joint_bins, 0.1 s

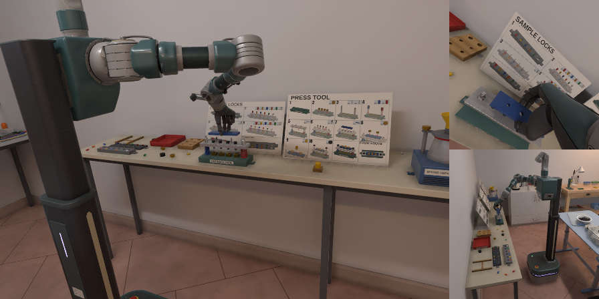R joints 89 61 -112 113 -139 52 -106, 539 -218 146, 0 0 -100, 100 -1 0, 32, tips 15 23 124, 23 70 125, 6 70 125, -10 42 56, -22 42 51. Torso joints 774. Base. Camera -548 -750 457, 85 42 -31, 42 -91 -8

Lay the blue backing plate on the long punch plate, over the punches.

127 128 128 128 127 128 128 46 128 128 128 128 128 128 128 128 128 128 128 128 128 128 128 128 128 128 128
